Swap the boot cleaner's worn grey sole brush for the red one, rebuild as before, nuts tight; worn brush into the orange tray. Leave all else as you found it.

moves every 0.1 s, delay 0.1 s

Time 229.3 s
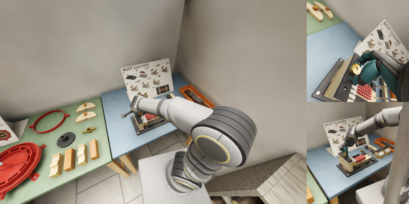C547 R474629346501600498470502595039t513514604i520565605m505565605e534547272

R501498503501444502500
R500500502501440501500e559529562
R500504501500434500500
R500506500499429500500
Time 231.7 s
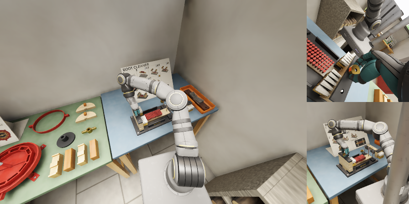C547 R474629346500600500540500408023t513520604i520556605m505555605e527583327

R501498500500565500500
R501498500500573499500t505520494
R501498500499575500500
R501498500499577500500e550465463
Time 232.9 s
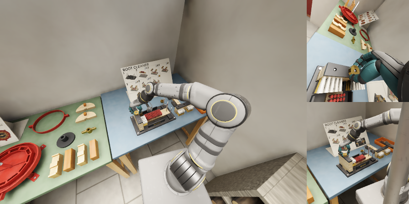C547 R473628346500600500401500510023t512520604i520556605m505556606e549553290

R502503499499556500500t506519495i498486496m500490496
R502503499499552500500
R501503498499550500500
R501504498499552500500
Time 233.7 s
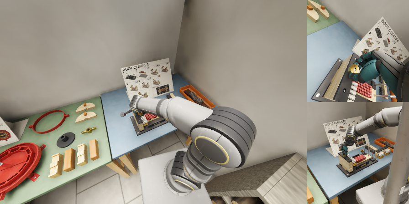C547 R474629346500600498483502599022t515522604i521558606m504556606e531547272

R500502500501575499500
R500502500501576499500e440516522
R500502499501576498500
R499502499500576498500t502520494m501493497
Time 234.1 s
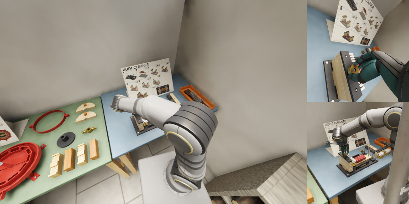C547 R474629347499600499548502587022t515520605i520556606m505554605e517549278

R499502500500576498500
R499502500500576499500
R500502501500576499500
R500502501499576500500t502514497i498491498m500495498
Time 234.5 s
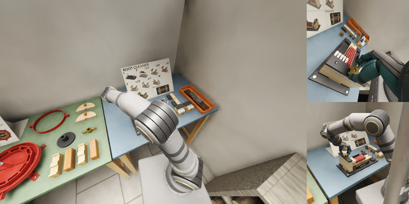C547 R474629346499600500599501516023t514519605i520555605m505554605e501557286

R500502501499575500500t501504499i499497499m500498499
R500501502499570500500t501500500i500501500m500501500
R500501502499551499500t501499500i500501500m500501500
R501500502499530499500t501499500i500502500m500502500
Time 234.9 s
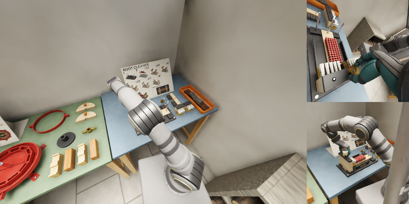C547 R474629346499600501581501441025t513518605i520556605m506555605e495565296

Rt501498500i500502500m500502500
Rt500495500i500507500m500507500
Ri500507500m500509500
Rt499498500m500506500
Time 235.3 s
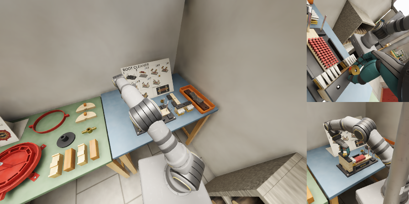C547 R474629346500600501563500422032t514515605i520560606m506559605e494568299

hold
R501500500500495501500
R501500500500476501500
R501500500500454501500
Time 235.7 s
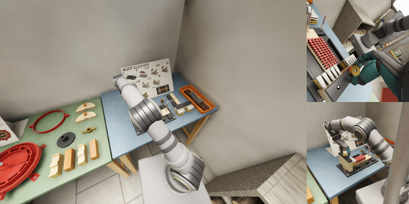C547 R474629346500600500563500422040t513513605i520565606m506565605e494568299

R500500500500437500500
R501499500500429500500
R501499500500426499500
R501499500501424500500
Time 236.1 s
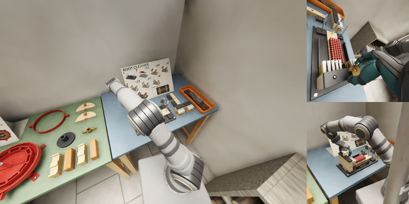C547 R474630346499600500594501466040t513513605i520565606m506565605e495563292

R501499500501424500500
R500499500501423500500
R500499500501423500500
R500500500501423500500
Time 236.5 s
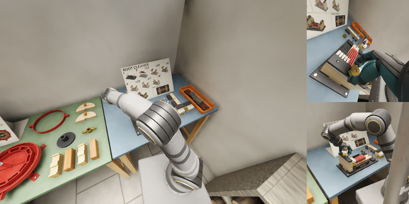C547 R474629346499600500594501534039t513513605i520565606m506565605e505554282

R500500499500424500500
R500500499500425500500
R500499499500427500500
R501499499501429501500
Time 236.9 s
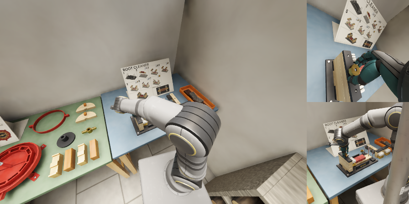C547 R474629346500600499530501595039t513513605i520565606m506565605e522548275

R501498500501435501500e538499495
R501498501501441502500e535501506
R501497503501445502500
R501498503501445502500
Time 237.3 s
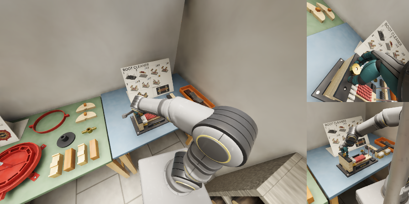C547 R474629346501600499460502592039t513513605i520565606m506565605e535547273

R501499503501443501500e552519548
R500501502501438501500
R500504501500432500500
R500506500499428500500
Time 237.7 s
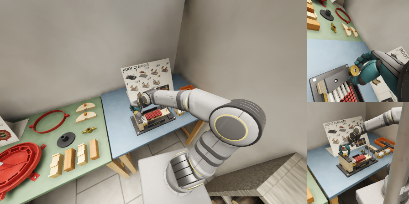C547 R474627346500600501416500554040t513513605i520565606m506565605e549551284

R501506500499425500500
R501505500499424500500
R501504500500424500500
R501503500500424500500
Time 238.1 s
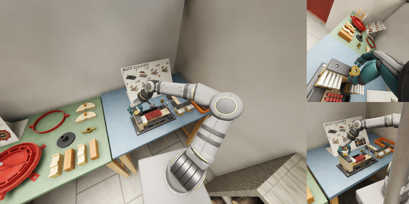C547 R474628346501600500402501480039t513513605i520565606m506565605e561569308

R500501500500424500500
R500500501500424500500t500507500i500494500m500495500
R500499501500425500500
R501499501500425500500t499506500i500494500m500495500e437510515
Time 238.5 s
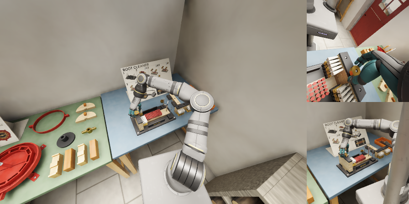C547 R474630346500600501447501415037t513514605i520564606m506564605e549583324

R501498500500425500500t499505500i500494500m500494500e439499505
R500497500500436500500t499500500i500494500m500495500e449487495
R499496499500458500500i500494500m500494500
R499496499500478500500t499506499i499498499m500498499
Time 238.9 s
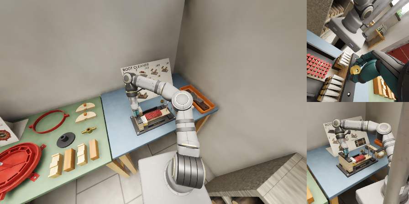C547 R474630346500600501514501401026t514518605i520557606m506558606e531585328

R500497500t500515497i499495498m500496498
Rt501519495i499493497m499495497
hold
Ri499492498
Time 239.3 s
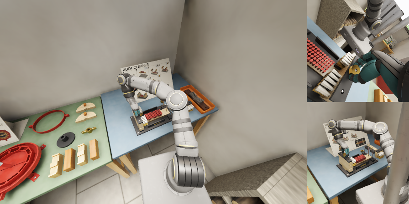C547 R474630346500600500540500408025t513519605i520556605m506556605e527583327

R501498500500512500500t502518495i498490497m500494498
R502498500500533500500t502520494i498489497m500493498
R502498500500554500500t502522494i498488497e534487494
R502498500500567500500
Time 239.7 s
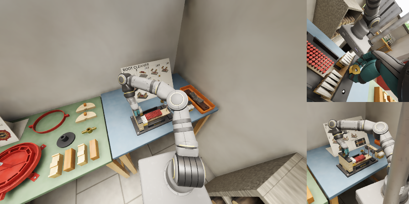C547 R474630346500600500531500405023t513520605i520556605m505555605e528583327

R501498500500573500500
R501498500499575500500t505521493m500492497
R501498500499576500500
R501498500499576500500e542459452
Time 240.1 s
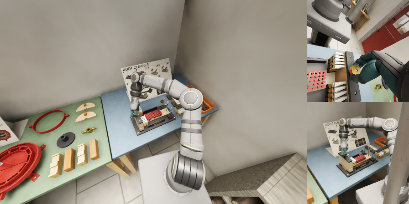C547 R474630346500600501470501405023t511520605i521555606m505556605e542577323

R502497500499576500500
R502498500499576500500
R502497500500576501500
R502497500500576501500
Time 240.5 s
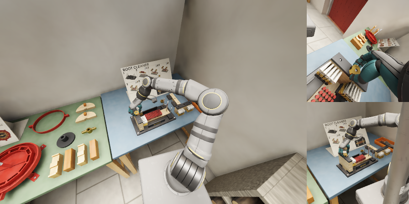C547 R474630346501600500407501463023t511520604i521556606m505556605e553564307

R502498500500573500500t506521494
R502500500500567500500e457466430
R502502499499561499500e459477444
R502503499499556500500t506520494i497486495
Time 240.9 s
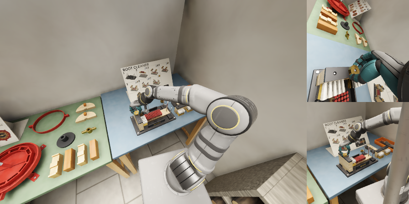C547 R474629346500600500408500538023t512521604i521556606m505556605e547550285

R501502499499552500500
R501503499500550500500
R501502499500552500500
R501502499500557500500t503518494
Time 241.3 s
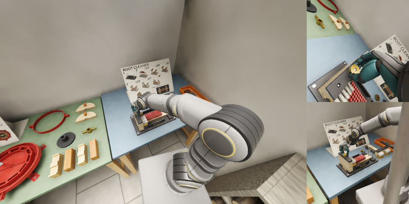C547 R474629346501600499443501582023t514522604i520558606m505556605e537547273

R501502499501562500500
R501501500501568499500
R501501500502572499500
R500501500501574499500
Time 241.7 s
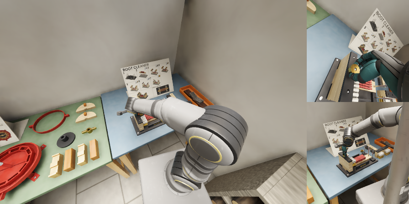C547 R474629346500600498502502600023t515522604i520558606m505556605e528547273

R500501500501575499500e441516520
R500501500500575499500t501520495m500493498
R500501500500575499500
R500501500500575499500
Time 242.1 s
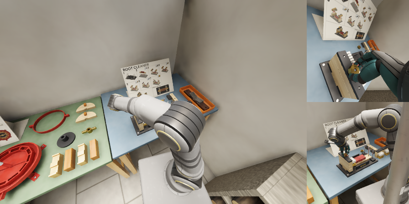C547 R474629347499600499572501570023t514520604i520556605m505555605e512551279

R500501499500567499500
R500501499499547499500
R500501499499526499500
Rt507521493i498488496
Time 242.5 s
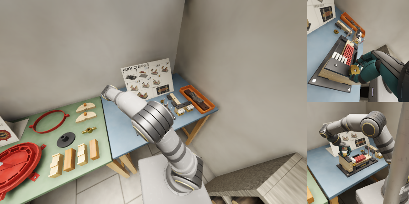C547 R474629346499600501600501506023t511520605i520555605m505555605e499558286

hold
R501501500
hold
R501501500500504500500t507527491i497484495m500490496
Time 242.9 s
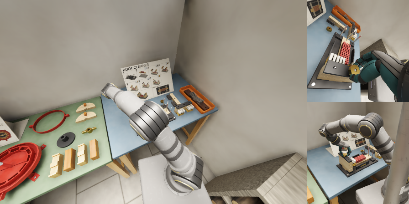C547 R474629346500600500600501496023t511520604i520556605m505555605e497560288

R501501500500512500500t508534486i497481493m500487494
R501501500500521500500
R501501500500528500500t509534486i497480493m499487494
R501501501500531500500
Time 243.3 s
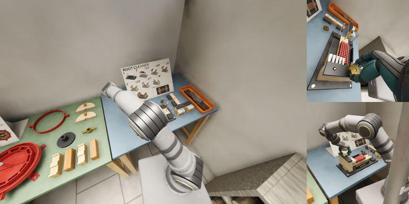C547 R474629346500600500599501488022t511521604i521555605m506555605e497561289

R501500501500532500500
R501500500499529500500
R501501500499521500500
Rt512534485i496481492
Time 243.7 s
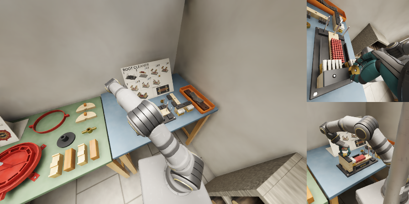C547 R474629346500600501592501461022t509521604i521555606m504555605e494564293

hold
hold
Rt514535485
hold
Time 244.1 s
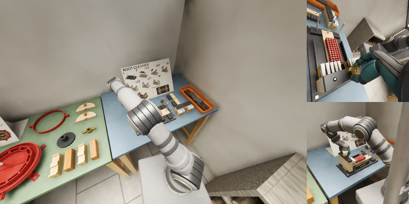C547 R474630346500600500586500449021t508521604i520555605m504555605e494565295

R501500500500503500500
R501500500500510500500
R501500500500517500500t515535484i497480492
R501500500500522500500
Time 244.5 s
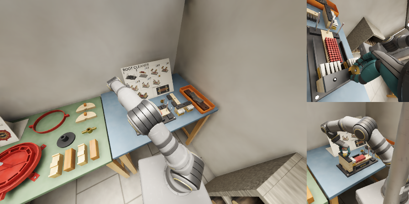C547 R474629346500600500585500447022t509521604i520555605m504555605e494566295

R501500500500522500500
R501500501500516500500
hold
hold
